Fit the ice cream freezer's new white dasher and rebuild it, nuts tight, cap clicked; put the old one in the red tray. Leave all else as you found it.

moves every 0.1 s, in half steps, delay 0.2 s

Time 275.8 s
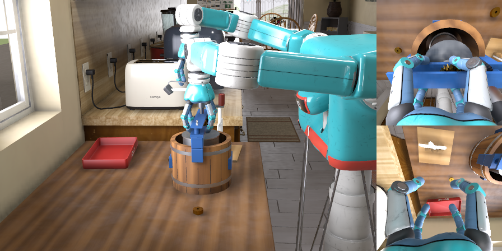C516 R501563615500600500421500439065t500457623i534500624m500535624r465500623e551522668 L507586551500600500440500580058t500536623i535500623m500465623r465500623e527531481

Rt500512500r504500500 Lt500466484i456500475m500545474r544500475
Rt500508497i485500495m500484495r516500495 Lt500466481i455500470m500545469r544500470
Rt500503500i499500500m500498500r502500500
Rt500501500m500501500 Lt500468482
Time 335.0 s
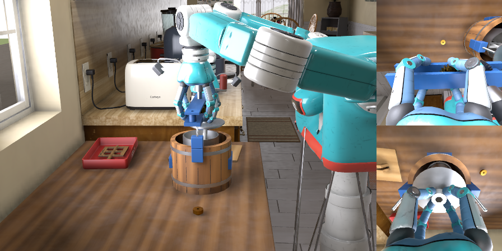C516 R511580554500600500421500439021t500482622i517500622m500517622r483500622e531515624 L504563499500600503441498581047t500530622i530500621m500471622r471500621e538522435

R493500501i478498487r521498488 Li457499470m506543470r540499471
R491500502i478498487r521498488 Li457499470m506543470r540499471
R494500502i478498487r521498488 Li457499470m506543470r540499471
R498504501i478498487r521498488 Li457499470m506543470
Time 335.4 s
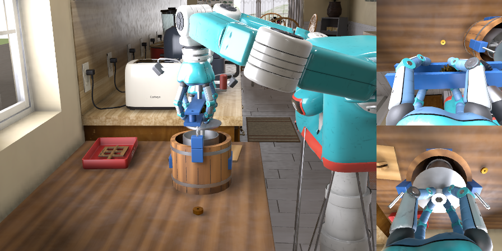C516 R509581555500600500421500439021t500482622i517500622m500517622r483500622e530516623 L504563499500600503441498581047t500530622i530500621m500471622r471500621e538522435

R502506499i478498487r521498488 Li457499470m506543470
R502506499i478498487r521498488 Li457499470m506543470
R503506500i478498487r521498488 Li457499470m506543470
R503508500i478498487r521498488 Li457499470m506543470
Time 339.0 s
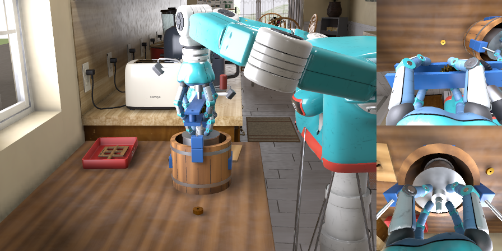C516 R508589555500600500421500439041t500474623i526500623m500528623r474500623e529520623 L504563499500600503441498581047t500530622i530500621m500471622r471500622e538523435

R502448499500498500500i499500500 Li457499470m506543470r539499472
R502442499500494500500t500499500i500500499r499500500 Li457499470m506543470r539499472
R502432503500488500500t500498500i501500499m500502500r497500500 Li457499470m506543470r539499472
R502418509500480500500i502500500 Li457499470m506543470r539499472
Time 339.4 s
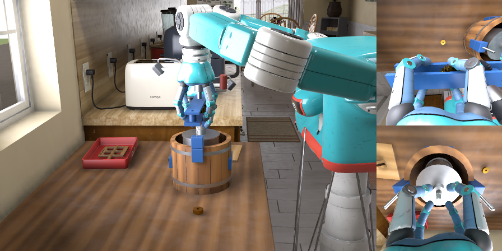C516 R508581555500600500422500438040t500474623i527500623m500527623r474500623e530517623 L504563499500600503441498581047t500530622i530500621m500471622r471500621e538523435

R501424533500470500500r498500500 Lt501470484i457499470m506543470r539499472
R497446564500466500500e519480556 Lt501470484i457499470m506543470r539499472
R494470589500466500500e521492575 L504494518t501470484i457499470m506543470r539499472
R493486600500466500500e523504584 L505494542t501470484i457499470m506543470r539499472
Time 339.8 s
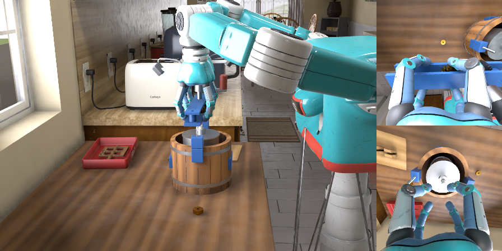C516 R507565562500600500437500422044t500472623i529500623m500529623r471500623e534510630 L504563499500600503441498581047t500530622i530500621m500471622r471500621e538523435

R494496605500468500500e527512586 L506494569t501470484i457499470m506543470r539499472
R492498606500468500500e532514582 L508494591t501470484i457499470m506543470r539499472
R492498606502468499500e535514577 L510496602t501470484i457499470m506543470r539499472
R494498605502468499500e539512571 L511496607503498500500m506543471r539499473
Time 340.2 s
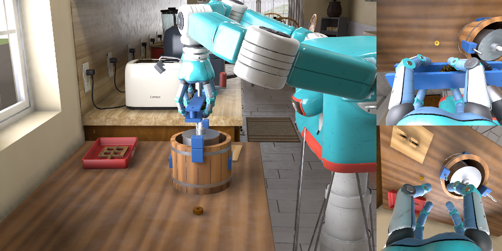C516 R504563585500600499458499409044t500472623i529500623m500529623r471500623e540512649 L504564513500600503441498581047t500530622i530500621m500471622r471500621e532522445

R494498602500470500500 L511496607m506543471r539499473
R495498596500472500500 L509496605t501470484i457499470m506543470r539499472
R495496581500476500500 L508502601t501470484i457499470m506543470r539499472
R496498559500482500500 L508514593500498500500m506543471r539499473
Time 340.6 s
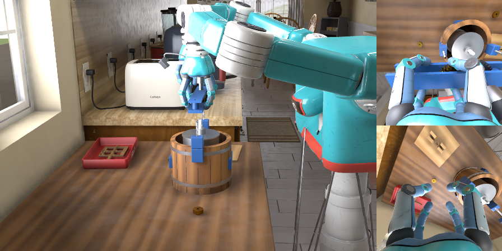C516 R503563605500600499478499403044t500472623i529500623m500529623r471500623e547514661 L506564533500600503440498580047t500530622i530500621m500471622r471500622e527521461

R499498534502488499500 L507524566m506543471r539499473
R502496512 L504532530m506543471r539499473
L501524504m506543471r539499473
L502508496m506543471r539499473
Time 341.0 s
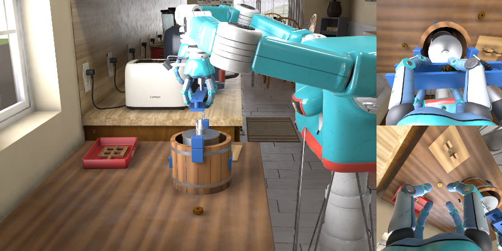C516 R501564616501600500490500401044t500472623i529500623m500529623r471500623e552516668 L507571551500600502440499580047t500530622i530500621m500471622r471500622e525523480

L504496499503500500500m506543471r539499473
Lm506543471r539499473
Lm506543471r539499473
L502492499m506543471r539499473
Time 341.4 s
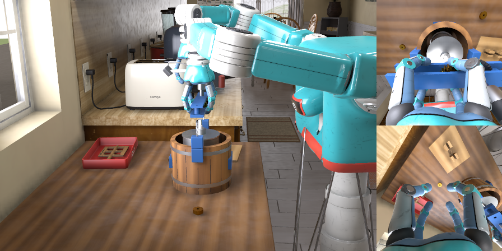C516 R501563616501600500490500401044t500472623i529500623m500529623r471500623e552516668 L507573551500600502440499580047t500530622i530500621m500471622r471500622e524524480

Lm506543471r539499473
R503498500 L502490499m506543471r539499473
Lt501470484i457499470m506543471r539499473
Lt501470484i457499470m506543471r539499473
L503494500t501470484i457499470m506543471r539499473
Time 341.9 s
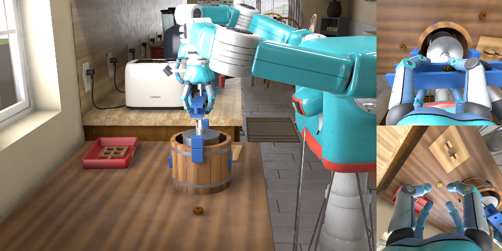C516 R501563616501600500489500401044t500472623i529500623m500529623r471500623e552516668 L507572551500600502440498580047t500530622i530500621m500471622r471500622e524524480

Lt501470484i457499470m506543471r539499473
Rt500499500 Lt501470484i457499470m506543471r539499473
Rt500492502i512500503m500507502r490500502 Lt501470484i457499470m506543471r539499473
Rt500478504i529500504m500522504r471500504 Lt501470484i457499470m506543471r539499473
Rt500466502i549500496m500536502r451500496 Lt501470484i457499470m506543471r539499473
Rt500467499i555500484m500536498r444500485 Lt501470484i457499470m506543471r539499473
Rt500478497m500525496r459500483 Lt501470484i457499471m506543471r539499473
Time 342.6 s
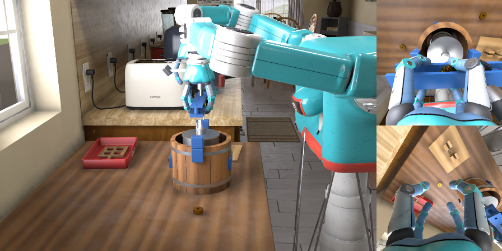C516 R501564616501600500489500401059t500463626i540500626m500536625r461500626e552516668 L506572551500600502440498580047t500530622i530500621m500471622r471500622e524524480

Rt500488497i522500487 Lt501470484i457499471m506543471r539499473
Ri509500492r491500493 Lt501470484i457499470m506543471r539499473
Lt501470484i457499470m506543471r539499473
Rt500504499m500496499 Lt501470484i457499470m506543471r539499473
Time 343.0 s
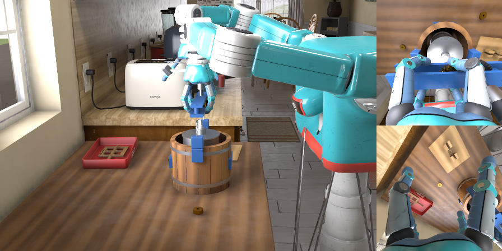C516 R501564616501600500489500401126t500429624i593500611m500571624r407500611e552516668 L507572551500600502440498580047t500530622i530500621m500471622r471500622e524524480

Rt500512500m500489500 L502498499503500500500t501470484i457499471m506543471r539499473
Rm500489500 L503502498t501470484i457499471m506543471r539499473
Rt500510500m500489500 L503504498504502499500t501470484i457499470m506543471r539499473
Rt500507499m500489499 L503504500t501470484i457499470m506543471r539499473
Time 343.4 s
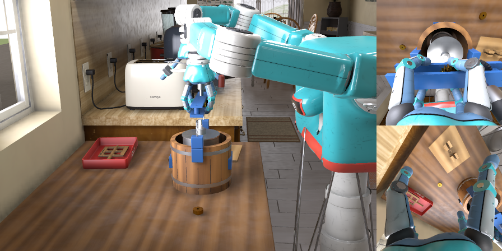C516 R501564616501600500489500401115t500436624i593500612m500565624r405500609e552516668 L506573551500600503440498580047t500530622i530500621m500471622r471500622e524525479

Rm500489499 L503504500t501470484i457499470m506543471r539499473
Rt500505500m500489500 L503506500t501470484i457499471m506543471r539499473
Rt500506500m500488500 L502506499t501470484i457499471m506543471r539499473
Rt500507500m500487500 L502504499t501470484i457499470m506543471r539499473
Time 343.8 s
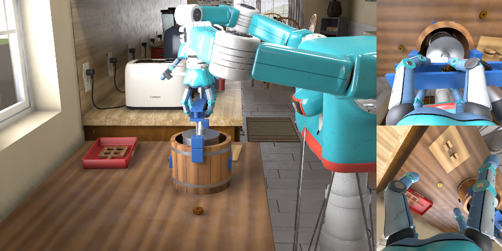C516 R501564616501600500489500401095t500444623i593500612m500553623r405500609e552516668 L507575551501600504440497580047t500530622i530500621m500471622r471500622e524526478

Rt500508500m500488500 L503504500t501470484i457499470m506543471r539499473
Rt500508500m500488500 L503504500t501470484i457499471m507543471r539499473
Rt500508500m500490500 L503504500t501470484i457499471m507543471r539499473
Rt500509500m500495500 L503504500t501470484i457499471m507543471r539499473
